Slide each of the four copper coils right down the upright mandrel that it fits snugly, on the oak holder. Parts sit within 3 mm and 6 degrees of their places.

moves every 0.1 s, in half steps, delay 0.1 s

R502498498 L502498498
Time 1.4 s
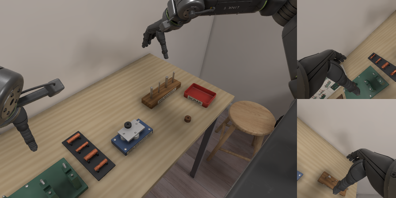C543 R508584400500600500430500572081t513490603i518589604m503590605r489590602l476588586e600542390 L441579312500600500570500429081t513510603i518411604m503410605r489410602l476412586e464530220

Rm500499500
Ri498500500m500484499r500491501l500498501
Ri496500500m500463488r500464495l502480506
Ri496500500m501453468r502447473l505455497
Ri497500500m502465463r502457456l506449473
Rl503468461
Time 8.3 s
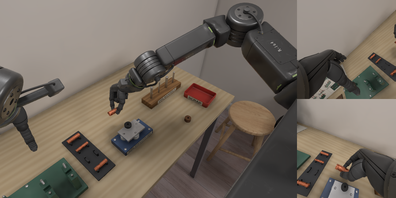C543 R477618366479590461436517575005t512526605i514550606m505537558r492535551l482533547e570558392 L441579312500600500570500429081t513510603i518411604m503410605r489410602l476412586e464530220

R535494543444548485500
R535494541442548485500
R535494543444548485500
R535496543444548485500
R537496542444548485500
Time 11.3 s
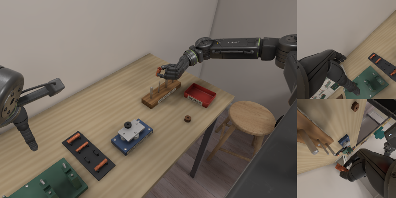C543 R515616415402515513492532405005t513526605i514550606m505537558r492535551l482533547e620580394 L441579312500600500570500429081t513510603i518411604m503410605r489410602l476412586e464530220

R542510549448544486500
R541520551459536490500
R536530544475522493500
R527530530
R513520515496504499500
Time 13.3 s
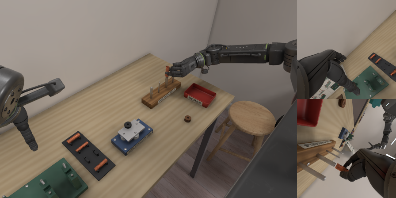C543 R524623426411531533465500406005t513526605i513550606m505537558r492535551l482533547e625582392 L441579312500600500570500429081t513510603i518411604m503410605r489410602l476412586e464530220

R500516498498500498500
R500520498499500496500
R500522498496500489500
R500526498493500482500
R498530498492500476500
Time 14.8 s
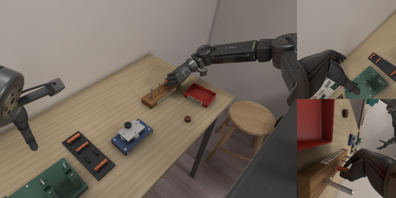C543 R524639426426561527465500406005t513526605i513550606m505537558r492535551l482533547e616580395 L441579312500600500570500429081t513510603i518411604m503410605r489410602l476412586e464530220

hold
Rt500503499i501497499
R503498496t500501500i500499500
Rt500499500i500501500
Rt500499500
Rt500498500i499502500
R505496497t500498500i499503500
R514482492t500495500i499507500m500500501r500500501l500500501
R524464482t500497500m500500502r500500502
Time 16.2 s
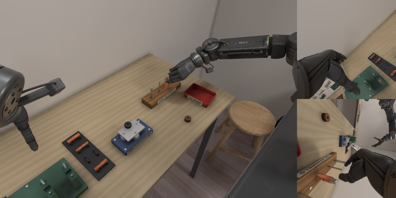C543 R524626416430565528457493410014t513520605i512558606m505536561r492535554l482533548e625575392 L441579312500600500570500429081t513510603i518411604m503410605r489410602l476412586e464530220

R414470416444548493500t500502500i500498500m500501501e461468513
R414480418444550493500m500500501r500499501l501500501e448466517
R416486419442550493500e438460517
R416492419443550491500
R414498418443550491500
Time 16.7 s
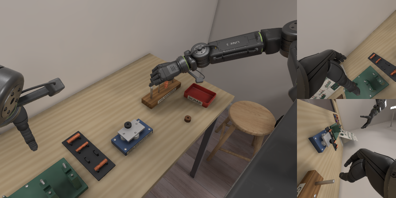C543 R509621401441577523432468434011t513523605i513556606m505536562r492534556l482533550e617568395 L441579312500600500570500429081t513510603i518411604m503410605r489410602l476412586e464530220

R414502418445552491500
R413506420445552491500
R415510421445552491500
R415512421443550491500e388496501
R415514421443550491500e387506497
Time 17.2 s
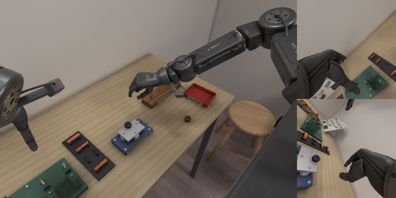C543 R489622383453588507412454484011t513523605i513556606m505536562r492534556l482533550e598562397 L441579312500600500570500429081t513510603i518411604m503410605r489410602l476412586e464530220

R415518421443550491500e384512490
R417522421445552491500e383524484
R417526421445552491500e384534478
R419532423445552491500e387546472
R421540424445550491500e392556467
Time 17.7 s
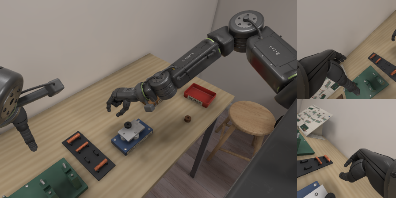C543 R472626367458590487413464533011t513523605i513556606m505536562r492534556l482533550e575564395 L440579312500600500570500429081t513510603i518411604m503410605r489410602l476412586e464530220

R421550424451544493500e394566459
R423560424460536494500e397568452
R435558435474524497500
R452550450
R473532470
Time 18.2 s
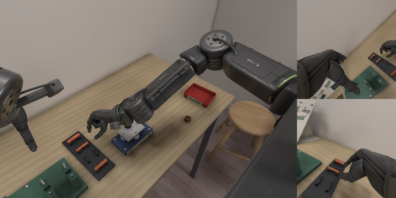C543 R456637352457586472424482563011t513523605i513556606m505536562r492534556l482533550e554576387 L440579312500600500570500429081t513510603i518411604m503410605r489410602l476412586e464530220

R488516486
hold
hold
hold
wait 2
R504498501
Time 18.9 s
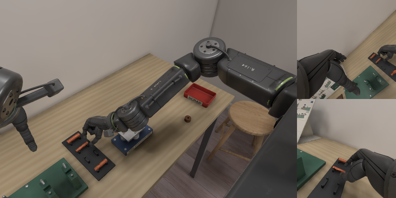C543 R453640349456585472425483564011t513523605i513556606m505536562r492534556l482533550e550580384 L440579312500600500570500429081t513510603i518411604m503410605r489410602l476412586e464530220

R504498503
hold
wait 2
R494504499t500501500i500499500
R484510497
R474520495
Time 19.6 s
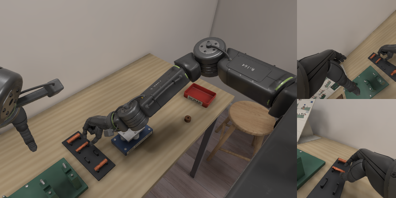C543 R453640349456585472425482564010t513523605i513556606m505536562r492534556l482533550e550580384 L440579312500600500570500429081t513510603i518411604m503410605r489410602l476412586e464530220

R470526496
R474530497
R482530499t499503500i500496500
R492526499t500506500i501494500
R498520500i501493500
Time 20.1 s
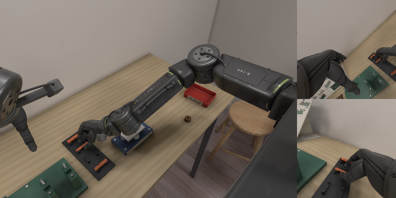C543 R448645349456585472425483564008t513524605i513554606m505536562r492534556l482533550e546585381 L440579312500600500570500429081t513510603i518411604m503410605r489410602l476412586e464530220

Rt500506500i501493500e497506495
Rt500501500i501493500
Rt500503499i500496499
R502500500498500500500t500506498i501494498m500500498r500500498l500500499
Rt500508498i500496498l500500498
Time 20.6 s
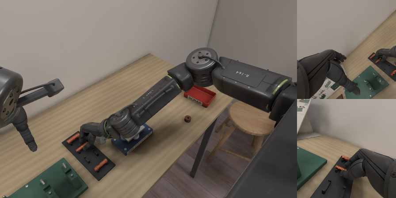C543 R447648349456585472425482564001t513528605i514547607m505536562r492534556l482533550e545586380 L441579312500600500570500429081t513510603i518411604m503410605r489410602l476412586e464530220

Rt500507498i500497498m500500497r500500497
Ri500497498l500500498
hold
R504488501m500500498r500501498
R504466501
R511434508508494501500e510448514
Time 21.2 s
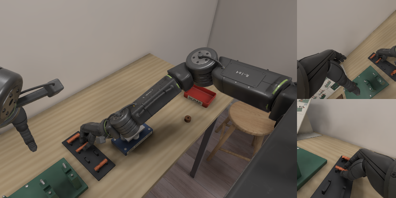C543 R447648349456585471425483564001t513527605i514545606m505536559r492534552l482533547e545586380 L440579312500600500570500429081t513510603i518411604m503410605r489410602l476412586e464530220

R523404519520486500500e519412520 Le499500504
R538390534535478499500e530390524
R553396545549470499500e548386527
R564410557557464499500e562394528
R573426565562460497500e570404526
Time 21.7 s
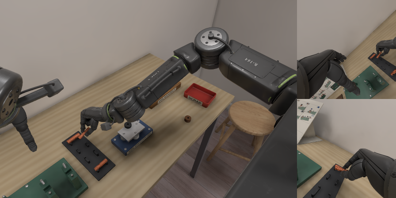C543 R451633352458588479420476555001t512527605i514545606m505536557r492534551l482533547e550570384 L440579312500600500570500429081t513510603i518411604m503410605r489410602l476412586e464530220

R580440572564460498500e581416526
R583452575564460498500e585426522
R587462580565460498500
R591470580565460498500
R592478583566458496500
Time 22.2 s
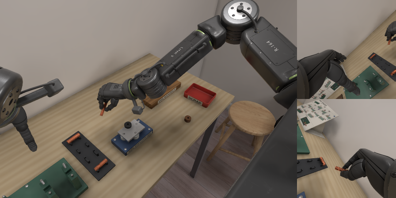C543 R466619367461592508410460517001t512527605i514545606m505536557r492534551l482533547e567553390 L440579312500600500570500429081t513510603i518411604m503410605r489410602l476412586e464530220

R592484583564458496500e610490523
R592488583564460496500t502507498i500498498l500501499e618512524
R592494583564460498500e619518519
R594498585564460498500
R594502585564460498500
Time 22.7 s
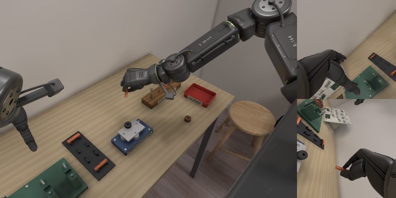C543 R485615387455580539412465469001t513528605i513547606m505536557r492534551l482534546e590552394 L441579312500600500570500429081t513510603i518411604m503410605r489410602l476412586e464530220

R592506585564460498500
R592510583564460498500
R592516585559462499500
R593524587551468500500
R583534579537478499500
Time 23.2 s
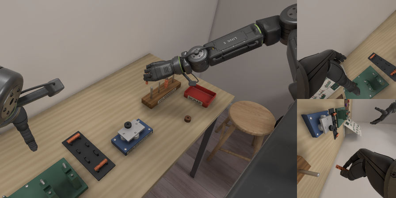C543 R504615405441559555426488434000t513529604i513548605m505536557r492535551l482534546e613559394 L441579312500600500570500429081t513510603i518411604m503410605r489410602l476412586e464530220

R562540559523488498500
R538536536
R519522516
hold
hold
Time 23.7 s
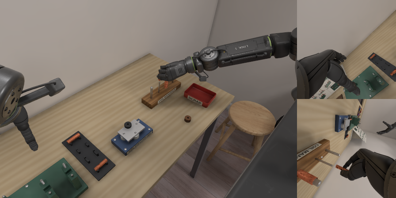C543 R515622416436550558433501426000t513529604i513548605m505536557r492535551l482534546e625571392 L441579312500600500570500429081t513510603i518411604m503410605r489410602l476412586e464530220

hold
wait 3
R499498496
hold
hold
hold
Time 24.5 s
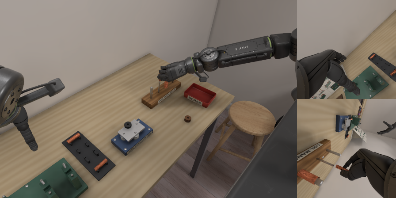C543 R515622416436550559433501426000t513529604i513548605m505536557r492535551l482534546e625571392 L441579312500600500570500429081t513510603i518411604m503410605r489410602l476412586e464530220

hold
R502500500t500505499i501495499
R502502502
R502506502
R502510500
R502512498
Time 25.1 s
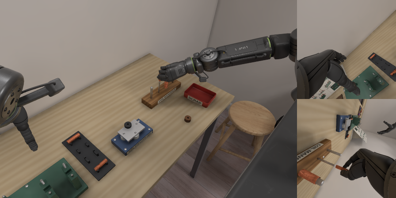C543 R515623417436550559433501426000t513529605i514548606m505536557r492535551l482534546e625571392 L441579312500600500570500429081t513510603i518411604m503410605r489410602l476412586e464530220

R502514498
R500516498
R500520498498500500500
R500524498498500498500
R500528498497500495500
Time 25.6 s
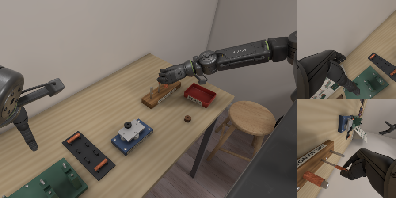C543 R515627417436550558433500426000t513529605i514548606m505536557r492535551l482534546e625574392 L441579312500600500570500429081t513510603i518411604m503410605r489410602l476412586e464530220

R500532500495500493500
R500536498493500493500
R500538498491500492500
R500538500493500493500
R500534498493500493500
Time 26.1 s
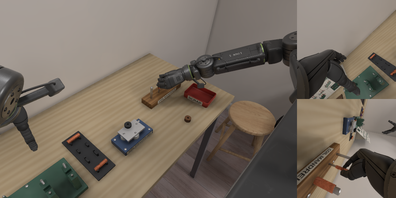C543 R515634417438555556433500426000t513529605i514548606m505536557r492535551l482534546e622576393 L441579312500600500570500429081t513510603i518411604m503410605r489410602l476412586e464530220

R500526498
R500518498497500495500
R500510498
hold
hold
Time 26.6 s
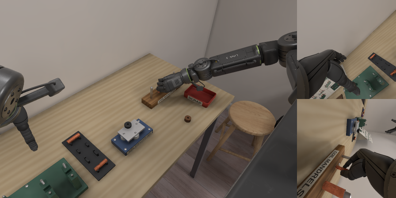C543 R515639417440559554433501426000t513529605i514548606m505536557r492535551l482534546e620577394 L441579312500600500570500429081t513510603i518411604m503410605r489410602l476412586e464530220

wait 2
R502500498t500503499i500497499
Rt500499500i500499500
Ri500501500
R503496494t500498500i500502500
R511482486t500498500i500503500
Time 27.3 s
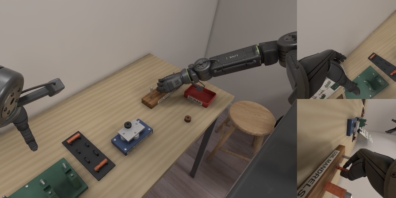C543 R515639417440559554433501426002t513528605i513548606m505536557r492535551l482534546e620577394 L441579312500600500570500429081t513510603i518411604m503410605r489410602l476412586e464530220

R515464474498502500500t500497500i500503500
R496434467494504501500t500493500i499509500m500500502r500500502l500500501
R466414463485510501500t500495500l500499502
R428416472471522501500i499505500m500501503l500499502
R398434481455532502500m500500502r500500502l500499502
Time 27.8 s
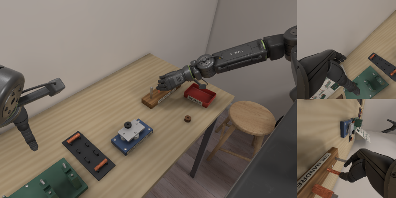C543 R515631412441561554431498427012t513522605i513556606m506536559r492534552l482534547e620569394 L441579312500600500570500429081t513510603i518411604m503410605r489410602l476412586e464530220

R382454488445540502500m500500502l500499502
R376468487440542503500l500500501
R375478482438544503500m500500502r500500501l500500501
R377486474438544503500
R378492465438546503500i500500499
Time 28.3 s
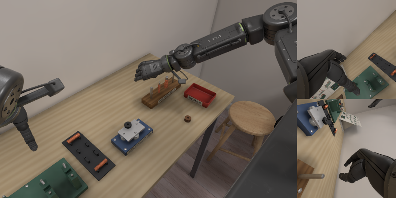C543 R493622409454578542415475453014t513521605i512558606m506536562r492534554l482533549e597558396 L441579312500600500570500429081t513510603i518411604m503410605r489410602l476412586e464530220

R380496455438546504500
R389502442438546504500e382498476
R397508430438544504500
R408512417438544504500
R418518409438544504500
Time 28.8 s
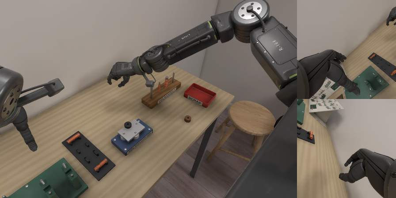C543 R469622399462591518407462496014t513521605i513558605m506536563r492534555l482533550e573555392 L440579312500600500570500429081t513510603i518411604m503410605r489410602l476412586e464530220

R429522403438546503500
R438528399438544503500
R447532396438544503500e437552478
R450538397440544503500e443566479
R455550396447538502500e442576475
